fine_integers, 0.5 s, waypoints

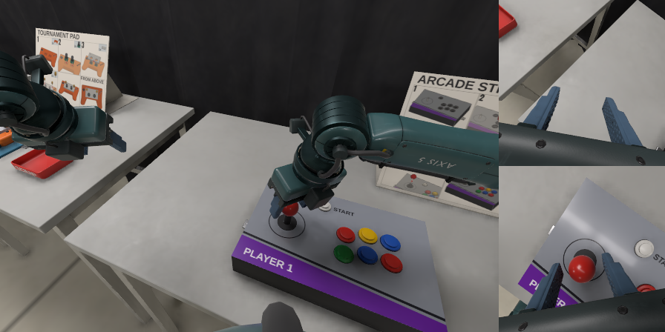R 409 -35 110, 21 17 -96, 53 -85 -3, 55. L 436 329 200, 59 15 -79, 24 -97 0, 60. Base. Camera 114 10 457, 76 9 -65, 11 -99 0
40920,-3470,10986,-28943,-8279,-3805,5478,43609,32889,20018,-28751,-3516,-9817,6007,0,0,0

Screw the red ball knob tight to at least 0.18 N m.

40877,-3315,10978,-30439,-7280,-172,5478,43627,32889,20033,-28784,-3491,-9809,6008,1,20,-3
